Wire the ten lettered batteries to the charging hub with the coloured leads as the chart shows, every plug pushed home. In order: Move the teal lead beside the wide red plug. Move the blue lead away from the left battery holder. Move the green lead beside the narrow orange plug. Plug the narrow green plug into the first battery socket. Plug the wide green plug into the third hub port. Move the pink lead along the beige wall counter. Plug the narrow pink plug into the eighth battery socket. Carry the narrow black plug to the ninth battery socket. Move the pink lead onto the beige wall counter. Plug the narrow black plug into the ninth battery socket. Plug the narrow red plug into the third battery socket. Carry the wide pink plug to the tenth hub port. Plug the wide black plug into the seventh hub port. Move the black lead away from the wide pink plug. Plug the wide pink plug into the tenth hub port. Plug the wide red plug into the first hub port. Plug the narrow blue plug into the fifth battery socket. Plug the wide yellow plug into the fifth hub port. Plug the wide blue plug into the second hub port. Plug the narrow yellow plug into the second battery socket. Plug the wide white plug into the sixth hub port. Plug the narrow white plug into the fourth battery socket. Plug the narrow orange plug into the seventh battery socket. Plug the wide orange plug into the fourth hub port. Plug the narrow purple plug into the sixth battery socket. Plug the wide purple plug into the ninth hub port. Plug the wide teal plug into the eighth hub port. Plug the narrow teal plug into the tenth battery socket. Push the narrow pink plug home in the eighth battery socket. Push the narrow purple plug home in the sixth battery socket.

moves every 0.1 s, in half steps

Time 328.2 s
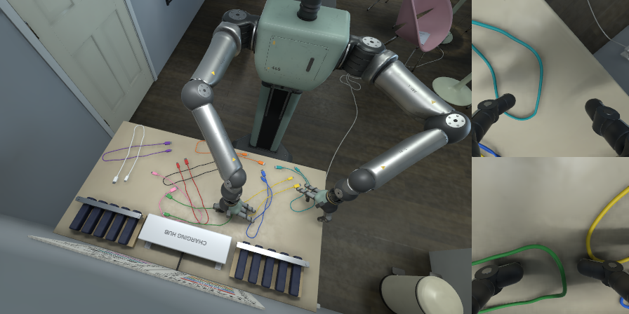C562 R510743308500599489599498484050t500465631i523603629m500533632r477602629e480630373 L600730311489599497542502409073t500546645i523398630m500456647r477398629e665625346

R495494503
R493492503
R495484503
R495476503
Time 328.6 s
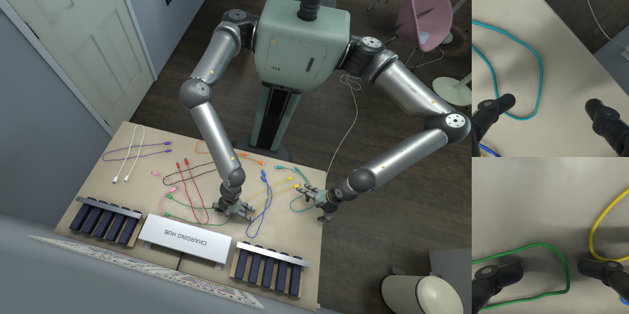C562 R509741309500599489599498484050t500465631i523603629m500533632r477602629e479629373 L600730311489599497542502409073t500546645i523398630m500456647r477398629e665625346

R497464504
R499454504
R499450504
R499456504
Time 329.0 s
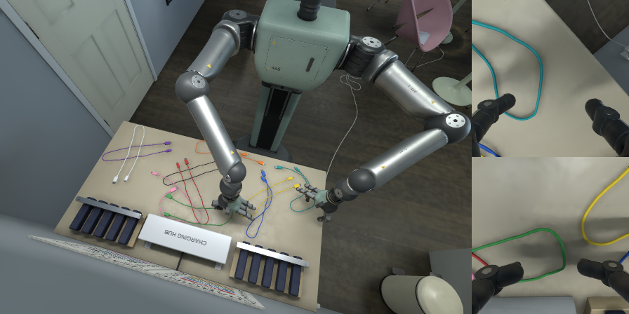C562 R508732309500599489599498484050t500465631i523603629m500533632r477602629e477623375 L600730311489599497542502409073t500546645i523398630m500456647r477398629e665625346

R500474502
hold
hold
hold
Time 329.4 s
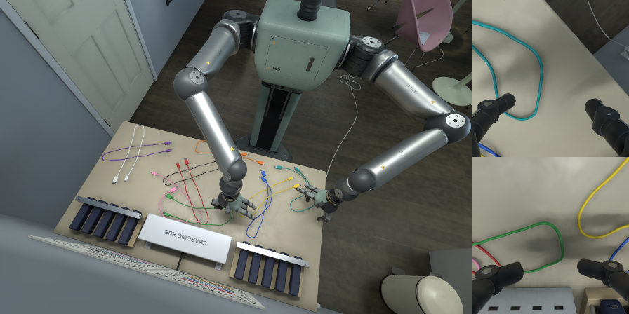C562 R509729309500599489599498484050t500465631i523603629m500533632r477602629e476621375 L600730311489599497542502409073t500546645i523398630m500456647r477398629e665625346

hold
R497498504
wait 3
R479488515t500503498m500497498
R455478531t500507498m500493498
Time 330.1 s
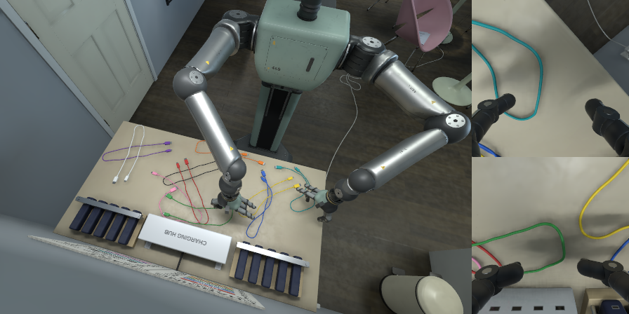C562 R507729310500599489599498484050t500466630i523603629m500533632r477602629e475620376 L600730311489599497542502409073t500546645i523398630m500456647r477398629e665625346

R425478551498494502500t500510499m500490499e429472540
R403486566496488501500t500510500m500493500e412468557
R396492571494486501500t500507500m500495500
R396492573494484501500t500505500m500495500e400500584
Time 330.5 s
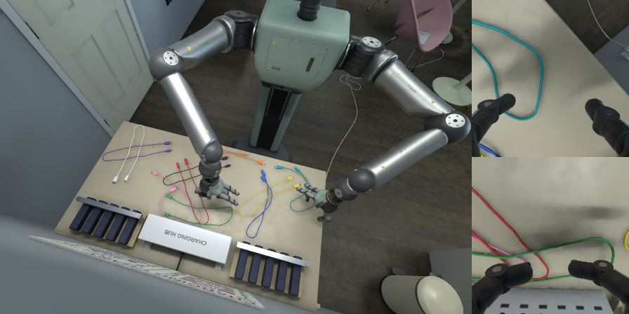C562 R488725322500599486600499491031t500475629i523603629m500524631r477602629e456614389 L600730311489599497542502409073t500546645i523398630m500456647r477398629e665625346

R396492571494484501500e407510589
R396494569494482501500e412520600
R396492569494482499500t500499499i500499501m500497499r500500501e418532609
R396494571494482499500i500500501m500500499e432526611
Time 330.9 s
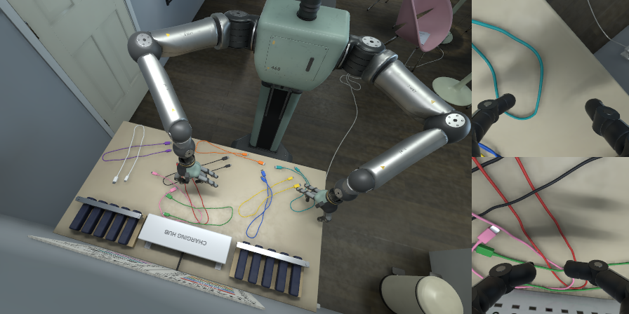C562 R465724337502598481600499504025t500477629i523603629m500520631r477603629e436618412 L600730311489599497542502409073t500546645i523398630m500456647r477398629e665625346

R394494573494484501500t500500499m500501500
R398492571494486501500t500501500m500501500
R407494565496488501500e469522596
R418494556498492500500i500501499
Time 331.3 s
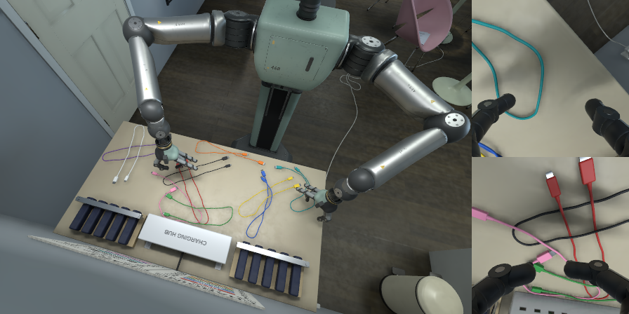C562 R443722353504597476599500516025t500477629i523601630m500520630r477602629e426622437 L600730311489599497542502409073t500546645i523398630m500456647r477398629e664625346

R437494543
R455494529
R477496517500500502500
hold
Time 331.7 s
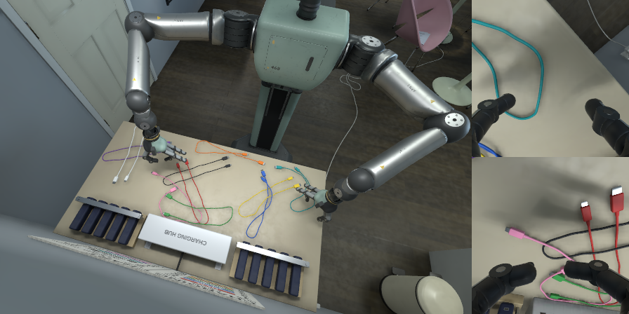C562 R432722360504597476599500517025t500478629i523601630m500520630r477602630e424624446 L600730311490599497542502409073t500546645i523398630m500456647r477398629e664625346

hold
hold
hold
hold
R504498499
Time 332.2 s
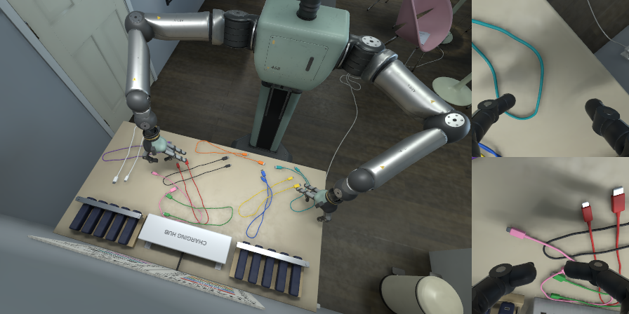C562 R432722360504597476599500517025t500478629i523601630m500520630r477602630e424624446 L600730311490599497542502409073t500546645i523398630m500456647r477398629e664625346

hold
R504496501
hold
hold
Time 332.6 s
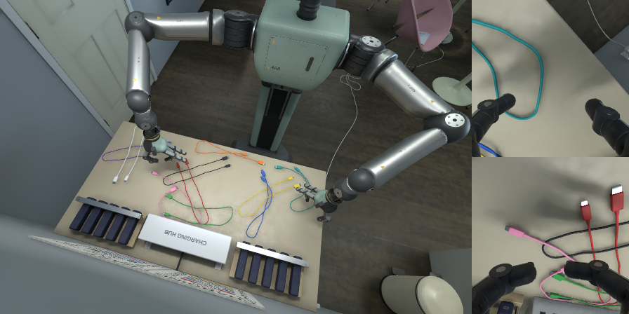C562 R432721359504597476599500517025t500478629i523601630m500520630r477602630e424623446 L600730311490599497542502409073t500546645i523398630m500456647r477398629e664625346

R511478496
R526462486500502500500
R556476466502504500500
R583500448504508501500
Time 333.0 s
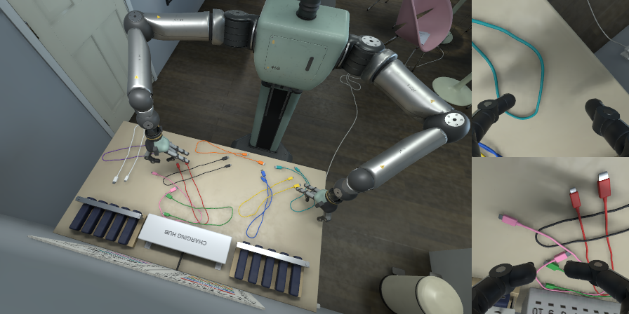C562 R438717355504597476599500515025t500478629i523601630m500520630r477602630e425622442 L599730311490599497542502409073t500546645i523398630m500456647r477398629e664625346

R599516438506510501500e526488395
R599518436506512499500
R597518438506514499500
R596518442504514501500
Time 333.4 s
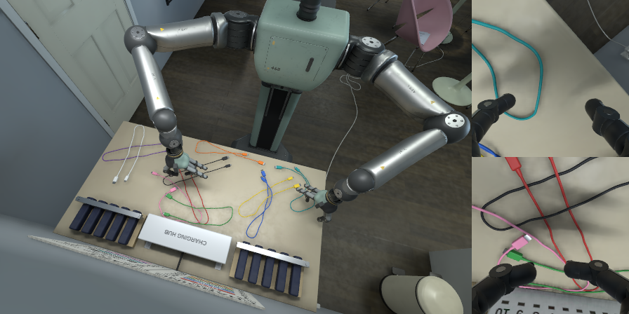C562 R459721341502598481600499506025t500478629i523601630m500520630r477602630e432621419 L600730311490599497542502409073t500546645i523398630m500456647r477398629e664625346

R598518440504514501500
R596518440506514499500e568508399
R599520438506514499500e583510397
R597518438506512499500
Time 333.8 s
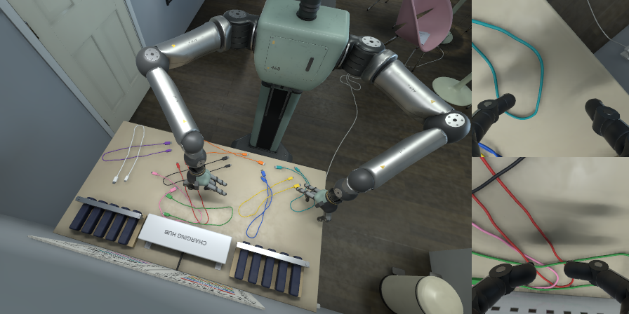C562 R481726327500599486600499495025t500478629i523601630m500520630r477602630e446623396 L600730311490599497542502409073t500546645i523398630m500456647r477398629e664625346

R594518440504512499500
R592518441502510498500
R587518447502508498500
R574520453
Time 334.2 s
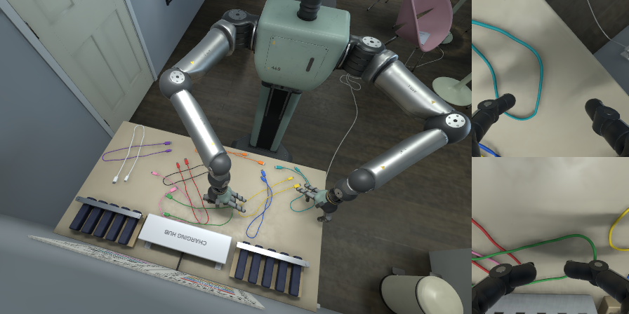C562 R501730314500599489599498487025t500478629i523601630m500520630r477602630e466628380 L600730311489599497542502409073t500546645i523398630m500456647r477398629e664625346

R552526467500502500500
R529528484
R509516495
hold
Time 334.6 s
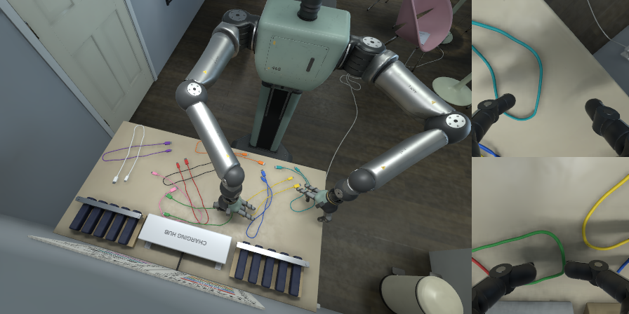C562 R509736308500599490599498486025t500478629i523601630m500520630r477602630e475633375 L600730311489599497542502409073t500546645i523398630m500456647r477398629e664625346

hold
R497500504
R500500502t500502500m500499500
R508502499500502500500t500501500m500499500
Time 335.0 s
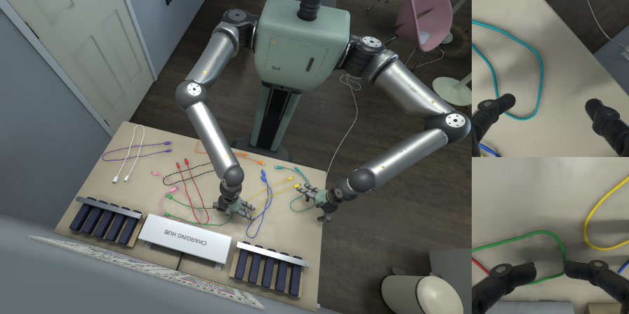C562 R509736308500599490599498486025t500478629i523601630m500520630r477602630e475633375 L600730311489599497542502409073t500546645i523398630m500456647r477398629e665625346

R519506495498504500500t500502499i500500499m500497499r500499501
R519516497t500501500i500501499m500499500r500500499
R510524498500502500500t500499500
R504520501t500502499i500502498m500497499r500499500
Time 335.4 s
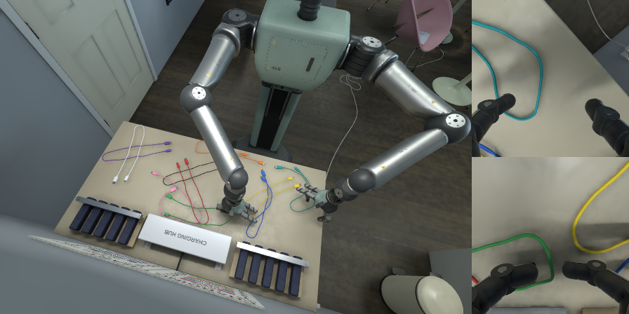C562 R512740307500599489599498484022t500479629i523600632m500519630r477600631e479636374 L600730311489599497542502409073t500546645i523398630m500456647r477398629e665625346

R502512502t500501500i500503497m500499500r500502498
hold
Rt500502499i500502498m500497499r500503497
Rt500502500i500504497m500499501r500504496
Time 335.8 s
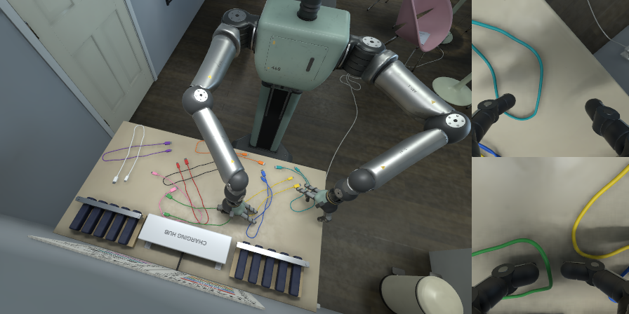C562 R512741307500599489599498484018t500480628i523599633m500516629r477598633e480637374 L600730311489599497542502409073t500546645i523398630m500456647r477398629e664625346

R498498502i500503497m500498500r500504497
Rt500501501i500504496m500500501
Rt500504501i500502498m500496501
hold
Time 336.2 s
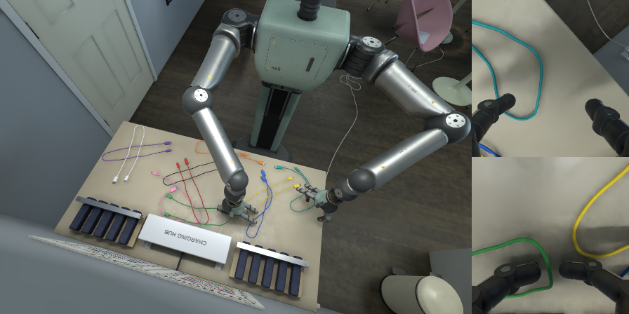C562 R512741307500599489599498484014t500483629i523602629m500515631r477602630e480637374 L600730311489599497542502409073t500546645i523398630m500456647r477398629e665625346

Rt500505500m500495500r500501499
Rt500504500m500495500r500501499
Rt500504500m500495500
Rt500504500m500495500
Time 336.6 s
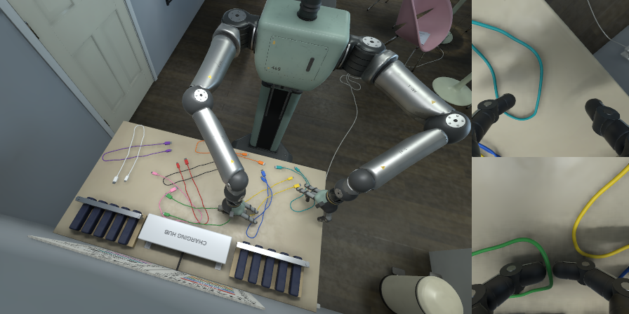C562 R512741307500599489599498484004t500487629i523603629m500509631r477603629e480637374 L600730311489599497542502409073t500546645i523398630m500456647r477398629e665625346

Rt500504500m500495500
Rt500504500m500496500
Rt500504500m500495500
Rt500505499m500494499
Rt500506499m500494499
Rt500503498i500499501m500495497r500499501
Rt500505496i500495504m500491495r500496504
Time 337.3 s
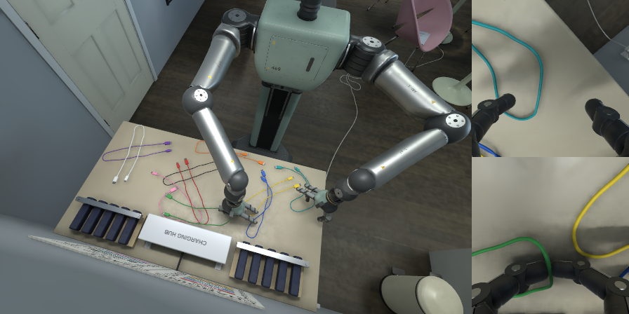C562 R512741307500599489599498484000t500490631i523603629m500506633r477603629e480637374 L600730311489599497542502409073t500546645i523398630m500456647r477398629e665625346

Rt500507494i500494505m500488492r500494505
Ri500494505r500494505
Ri500494505r500494505
Rt500507496i500494505m500489494r500494505
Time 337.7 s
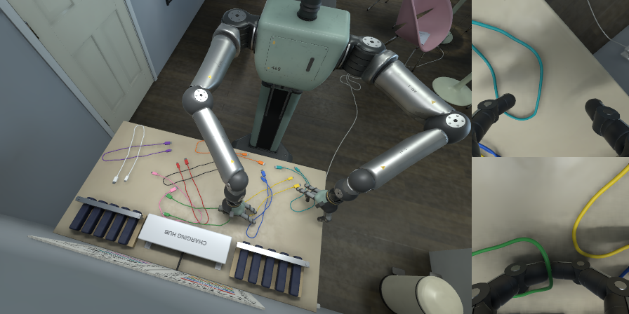C562 R512741307500599489599498484000t500491630i523596634m500505631r477597634e480637374 L600730311489599497542502409073t500546645i523398630m500456647r477398629e665625346

Ri500493505r500493505
Ri500493504r500494504
Ri500494504
Ri500493504r500496503
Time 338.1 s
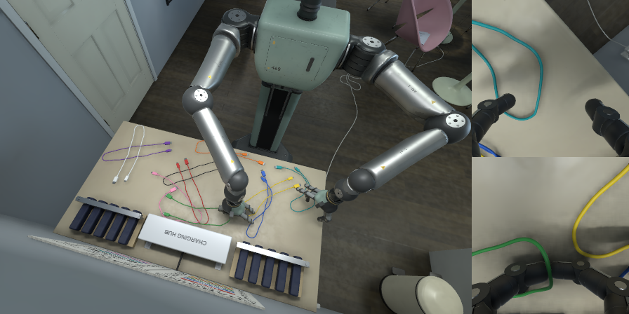C562 R512741307500599489599498484000t500491630i523588640m500505631r477589640e480637374 L600730311489599497542502409073t500546645i523398630m500456647r477398629e665625346

Ri500493504r500495503
Ri500495503r500496502
Ri500496502r500499500
R499494504r500499500e507492497
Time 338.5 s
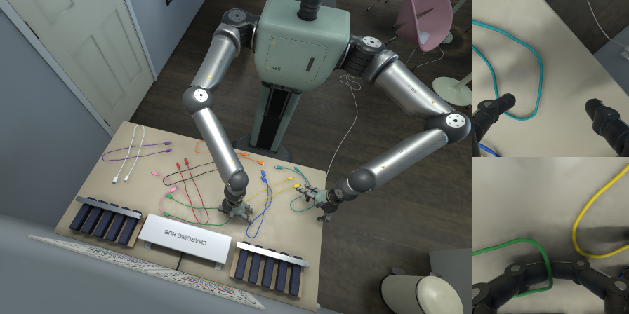C562 R512741307500599489599498484000t500491630i523584643m500505631r477585642e480637374 L600730311489599497542502409073t500546645i523398630m500456647r477398629e665625346

R499490504i500498501r500497502
R499484504i500498501r500495502
R497480504i500498501r500496502
R490472502
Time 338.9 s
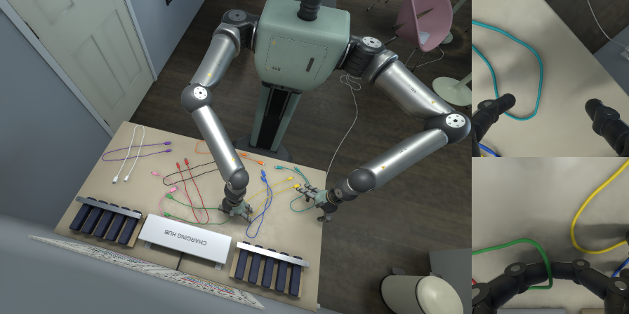C562 R512738307500599489599498484000t500490630i523581644m500505631r477581644e479634374 L600730311489599497542502409073t500546645i523398630m500456647r477398629e665625346

R483466505r500497501
R479464507i500499500
R475466506
R473466506i500499500
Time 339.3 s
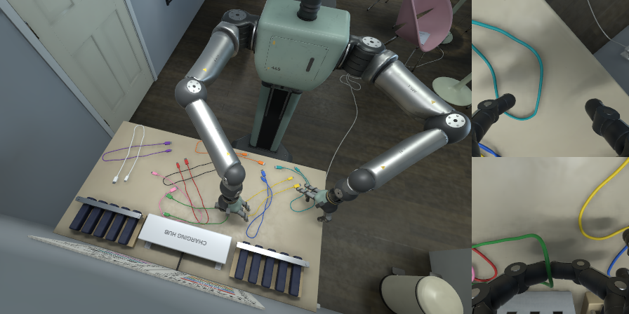C562 R508731308500599489599498484000t500491630i523579645m500506631r477578645e475630375 L600730311489599497542502409073t500546645i523398630m500456647r477398629e665625346

R469464507i500498500
R467460507
R463458506
R458456508
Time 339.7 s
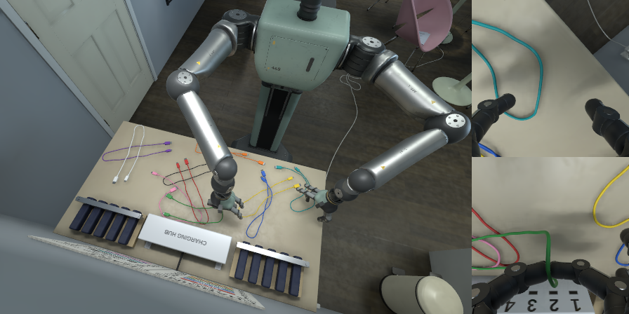C562 R501723308500599489599498484000t500490630i523577645m500506631r477578645e469625378 L600730311489599497542502409073t500546645i523398630m500456647r477398629e665625346

R456454509
R454450511
R452448511
R450446512
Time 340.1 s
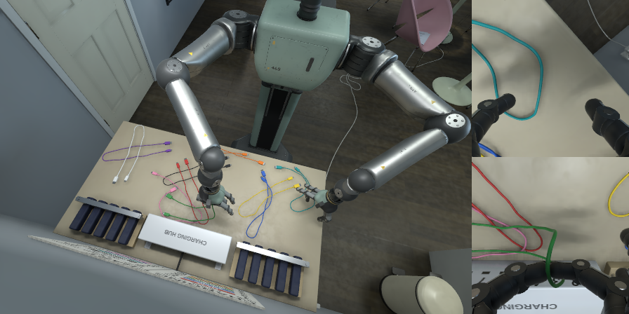C562 R491712310500599489599498484000t500490630i523577645m500506631r477578645e462619383 L600730311489599497542502409073t500546645i523398630m500456647r477398629e665625346

R450448512e479470519
R448448512e483462520
R448446512e487454520
R448444512e486460522
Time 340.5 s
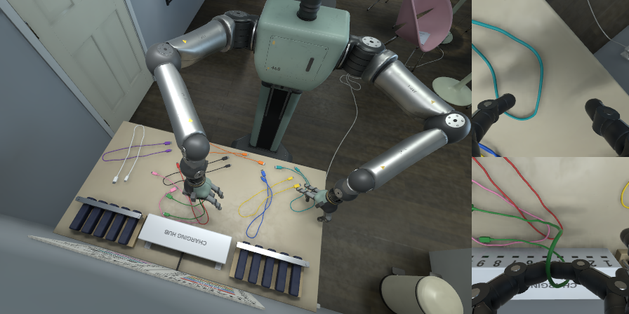C562 R479701312500599489599498484000t500490630i523577645m500506631r477578645e456610389 L600730311489599497542502409073t500546645i523398630m500456647r477398629e665625346

R447442514e487468520
R447444514e487476520
R448444512e493466519
R447448514e499460518
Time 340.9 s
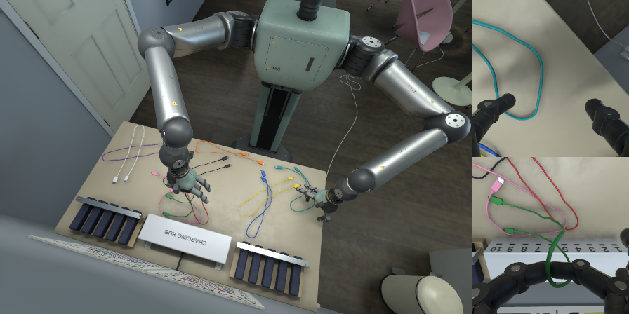C562 R468689315500599489599498484000t500490630i523577645m500506631r477578645e453603395 L600730311489599497542502409073t500546645i523398630m500456647r477398629e665625346

R449446514e500466516
R455446515
R456446511
R460450512
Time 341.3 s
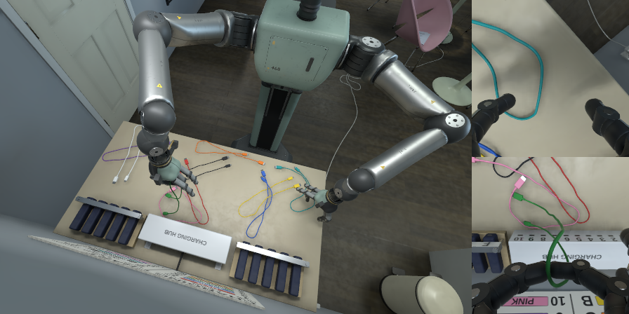C562 R457677317500599489599498484000t500490630i523577645m500506631r477578645e451596399 L600730311489599497542502409073t500546645i523398630m500456647r477398629e665625346

R466450513e511466508
R470448512e515464506
R474448510e516474502
R480450509e516480498
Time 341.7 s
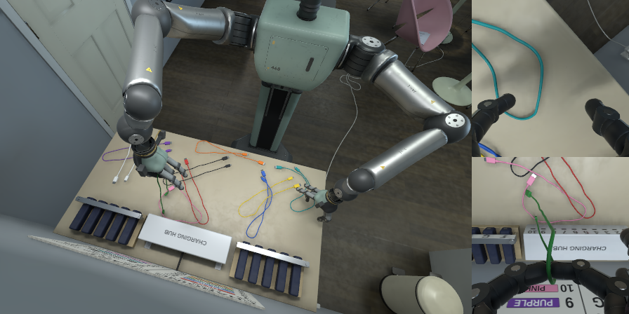C562 R450667319500599489599498484000t500490630i523577645m500506631r477578645e453589402 L600730311490599497542502409073t500546645i523398630m500456647r477398629e664625346

R489450508e520474499
R497450508e524468500
R503448509e525472498
R505448509e525476496
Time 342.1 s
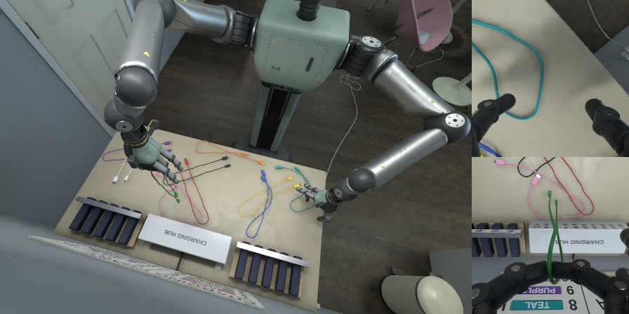C562 R448656320500599489599498484000t500490630i523577645m500506631r477578645e456582404 L600730311489599497542502409073t500546645i523398630m500456647r477398629e664625346

R505450509e529476494
R505470505e521484493
R502488502
hold
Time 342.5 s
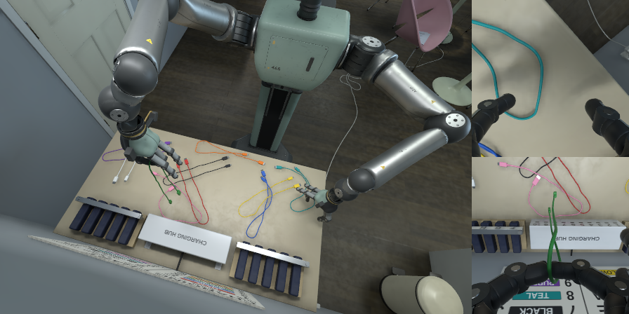C562 R449649321500599489599499484000t500490630i523577645m500506631r477578645e459578404 L600730311489599497542502409073t500546645i523398630m500456647r477398629e664625346

hold
hold
hold
R501500506
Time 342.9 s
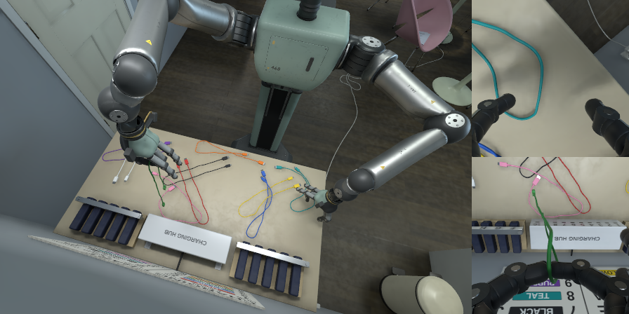C562 R449649321500599489599499484000t500490630i523577645m500506631r477578645e459578404 L600730311490599497542502409073t500546645i523398630m500456647r477398629e664625346

hold
hold
R499498504
hold
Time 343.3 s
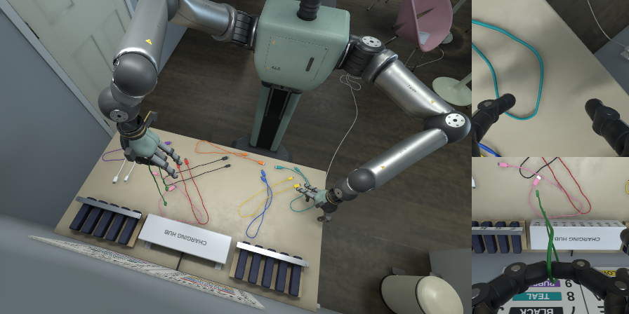C562 R449649321500599489599499484000t500490630i523577645m500506631r477578645e459578404 L600730311490599497542502409073t500546645i523398630m500456647r477398629e664625346

hold
hold
hold
hold
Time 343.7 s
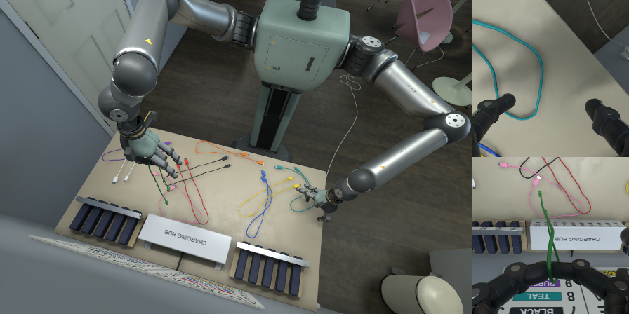C562 R449649321500599489599499484000t500490630i523577645m500506631r477578645e459578404 L600730311489599497542502409073t500546645i523398630m500456647r477398629e664625346

hold
hold
hold
hold
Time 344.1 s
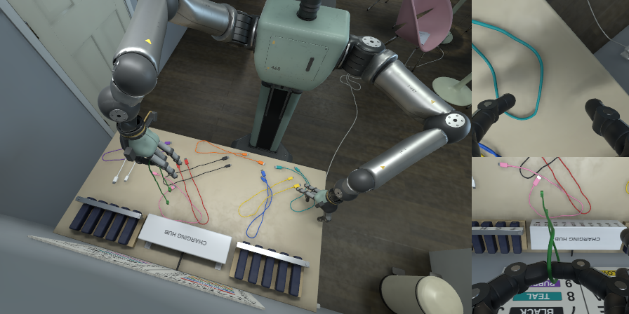C562 R449649321500599489599499484000t500490630i523577645m500506631r477578645e459578404 L600730311490599497542502409073t500546645i523398630m500456647r477398629e664625346

hold
hold
hold
hold
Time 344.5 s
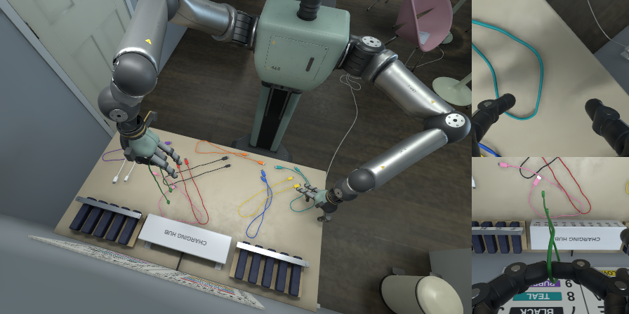C562 R449649321500599489599499484000t500490630i523577645m500506631r477578645e459578404 L600730311490599497542502409073t500546645i523398630m500456647r477398629e664625346

hold
hold
hold
hold
